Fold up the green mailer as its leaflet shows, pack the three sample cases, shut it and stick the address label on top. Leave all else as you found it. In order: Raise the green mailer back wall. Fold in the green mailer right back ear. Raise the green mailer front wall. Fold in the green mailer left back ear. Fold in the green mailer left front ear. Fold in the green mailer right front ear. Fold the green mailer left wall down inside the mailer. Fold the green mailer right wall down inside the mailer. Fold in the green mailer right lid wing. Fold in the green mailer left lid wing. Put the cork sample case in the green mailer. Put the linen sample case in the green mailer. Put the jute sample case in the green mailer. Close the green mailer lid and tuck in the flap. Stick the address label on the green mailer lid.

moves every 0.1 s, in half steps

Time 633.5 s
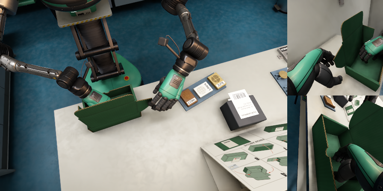C566 R453674310497599487593498463034t514522624i520570625m504571626r487572621l472574609e352626352 L504645312454589496526517595043t515482624i521424625m504424625r488424622l472422609e530624415

L476508553502476510500e537506583
L468508547501468512500
Rt501500501i501503501 L463508539501464512500i500502500
L457506529499464511500
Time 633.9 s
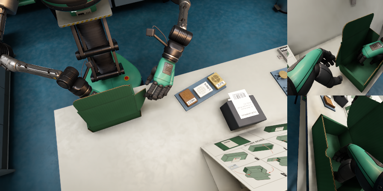C566 R453674310497599487593498463034t514521624i520570625m504571626r487572621l472574609e352626352 L498646321451586486505518598044t515482624i520422625m504424625r488424622l472422609e537624432

Rt501501501i501504502 L455504517497464510500i501503500
Ri501504501 L454502509497462510500i501504500
Rt502500500 L452502501495462509500
Ri502505501 L451502494491464509500i501504500
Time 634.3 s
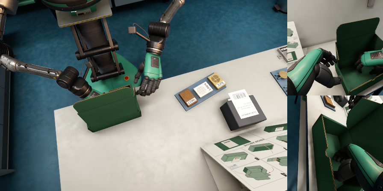C566 R453674310496599487593498463034t514522625i521570625m504571626r487572621l472574609e352626352 L488646323451581468473521594043t515482624i521424626m504424625r488424622l472422609e539624439

L453502486487466507500
L456502481483466502500
L460502476483464498500
Ri501505502 L464502469485464494500
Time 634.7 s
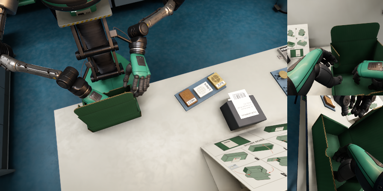C566 R453674310497599486593498463034t515522624i521570625m504571626r487572621l472574609e352626352 L479646320461576448451530582042t515482624i521426626m504424625r488424622l472422609e533635435

L465502463485464490500
Ri501506501 L467504455485466485500i501500500
L472506446487466482500i501499500
Ri501507501 L479506441491468484500
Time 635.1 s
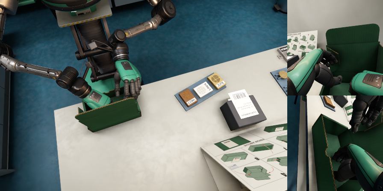C566 R453674310497599486593498463034t515523624i521571625m504571626r487572621l472574609e352626352 L474646312480573435438542566042t515482624i522427625m504424625r488424622l472422609e520646423

L487504457495478488500i500498500
Li500497500
hold
Ri501507501 Li500497500
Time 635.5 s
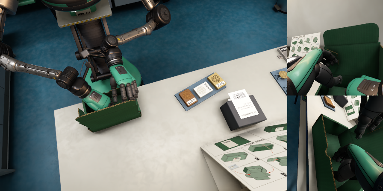C566 R453674310497599486593498463034t515523624i521571625m504571626r487572621l472574609e352626352 L472647307490572432435547559042t515482624i522426625m504424625r488424622l472422609e514649417

Rt502499500 Li500497500
hold
Rt502498500 L503504495i500497500
Ri501507502 L506504492
hold
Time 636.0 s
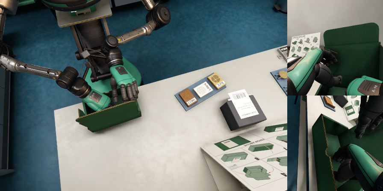C566 R453674310497599486593498463034t515522624i521571625m504571626r487572621l472574609e352626352 L473647307490572432435547559043t515482624i521424625m504424625r488424622l472422609e514649417

Li499498501
hold
Rt501499501 Li499498501
Ri501508502 Li500498500
L504504500502502501500
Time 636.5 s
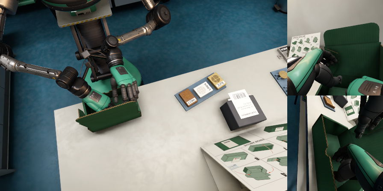C566 R453674310497599486593497463034t515522624i521571626m504571626r487572621l472574609e352626352 L473647307490572432435547559043t515482624i520424626m504424625r488424622l472422609e514649417

Ri501509502 L509502516506512506500e532488521
Ri501509501 L514500533509524512500e554478543
L519500540511528513500e559470555
L522500539511530513500
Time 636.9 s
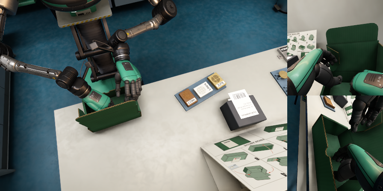C566 R453674310497599486593498463034t515523625i521571626m504571626r487572621l472574609e352626352 L475647313477575438441540570044t515482624i521423625m504424625r488424622l472422609e523645425

Rt501498500i502509501 L527498535514530512500i501500500
Ri502510501 L530498532515530510500
L540498531516530509500i500501500
L552500530517530507500i500502500
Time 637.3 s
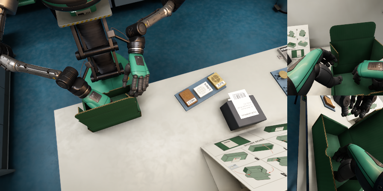C566 R453674310497599486593498463034t516523624i521571625m504571626r487572621l472574609e352626352 L480646322459578452455529585044t515482624i521423625m504424625r488424622l472422609e534634436

Rt500497501 L564500532520528506500
R497518501t500495501i501512501m500502500r500502500l500502500 L568500530518526505500t500504500i500497500m500496500r500496500l500496500
R497482501t500494501 L550496520512520499500t500509500i500491500m500490500r500490500l500490500
R497438501t500494500i501512501m500502500e498468487 L529498509508512493500t500509500i500491500l501493500
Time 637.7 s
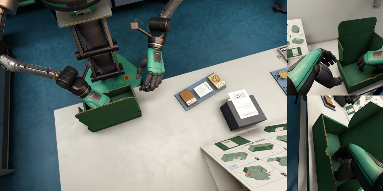C566 R452673311495599488593500463042t515519625i522579626m504573626r487574621l472576609e352626352 L492646328451581469471518594051t515486624i521420626m504420625r487419622l472416609e541621445

R495402504500504500500t500499500i500501500 L518498505506510489500i500494500m500494500
R488402518503508499500t500502499i499493499 L514498508506510489500l500498500
R478424533509516496500i499492499 L514496508503508490500
R468450542514524494500i499494500 L515498506503508490500
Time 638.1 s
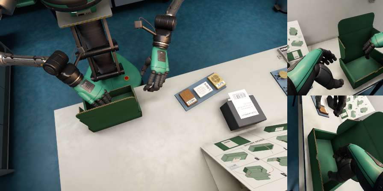C566 R450654314496599490590499457041t516519624i521576625m504574626r487574621l472576609e349619350 L496645330455586475478517596063t515492624i521414626m504414625r487414622l472411609e541619445

R460472540516528491500i500497500 L516498504504508488500
R454482530517530489500 L516498504506508489500
R447488515515530485500 L515498506505508491500
R443492501513530484500 L515498506503508490500
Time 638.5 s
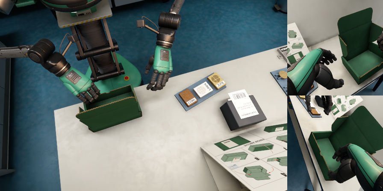C566 R441650321504600501579497439039t516519624i521573625m504574626r487574621l472576609e338619354 L500645331460590480485515598063t515492624i521414626m504414625r487414622l472411609e542618444

R439492490511530483500 L515496506504508488500
R441492487511530483500e437492532 L515496506504508488500
R445494484511530483500 L515498506505508491500
R449496482509530482500t499497500i500504500m500504500r500504500l500504500 L518500505505508491500
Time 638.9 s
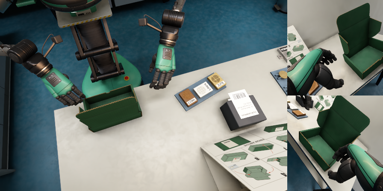C566 R429648318518598507563494422039t516519624i521573625m504574626r487574621l472576609e325618360 L504644332466593485492513599063t515492624i521414626m504414625r487414622l472411609e542617444

R455498478506526485500t499491500i500510500m500509500r500509500l500508500 L516498504504510488500
R464498474504522488500t500489501i500512500m500511500r500511500l501509501 L515498506504510488500
R471498469501520489500 L515498506503508490500
R477500467501520489500t500496500l500503500 L515498506503508490500
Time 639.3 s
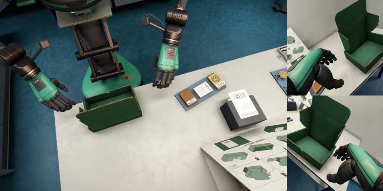C566 R421647313529596505547491412061t515509625i521585626m504584626r487585621l473586610e318617366 L507644333473596489500511599063t515492624i521414626m504414625r487414622l472411609e542616443

R480500466501520489500l499502499 L516496504504508488500
R480500466501518489500 L515498506506508489500
R480502466498518490500 L515498506505508491500
R480502466498518490500l500501500 L515498506503508490500
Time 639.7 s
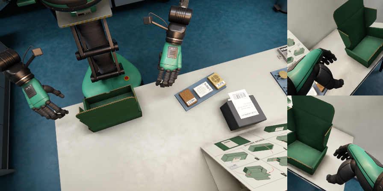C566 R417647306537593501534488407063t515508624i521586625m504585626r487586621l472588609e316617368 L511644334479598494507508599063t515492624i521414626m504414625r487414622l472411609e542616442

R481502467501518489500 L517496507504508488500
R481502472501518489500 L515498506503508490500
R489500483
L502500501501502498500
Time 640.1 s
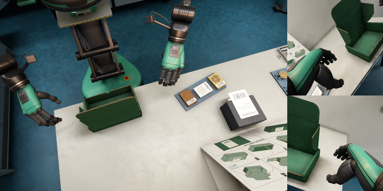C566 R413647300543590497523486404063t515508624i521586625m504585626r487586621l472589609e314618369 L514644335485599496512506599063t515492624i521414626m504414625r487414622l472411609e542615442

L502498501
hold
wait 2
L499500502
L497498505
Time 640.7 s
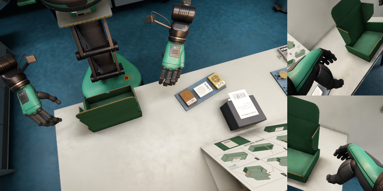C566 R414647300543590497523486404063t515508624i521586625m504585626r487586621l472589609e315618369 L514643336486599497513505599063t515492624i521414626m504414625r487414622l472411609e542615442

hold
hold
hold
L517504486503484495500t500502500i500498500m500498500r500498500l500499500
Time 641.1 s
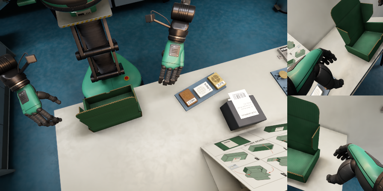C566 R414647300543590497523486404063t515508624i521586625m504585626r487586621l472589609e315618369 L514643336486599497513505599063t515492624i521414626m504414625r487414622l472411609e542615442

L534508475504470488500t500508500i500492500m500492500r500492500l500494498
L542510468506464485500t500512500i500488500m500488500r500488500l500490496e495502468
L542510468506462485500t500510500r500490500e494500465
L542508468506462485500
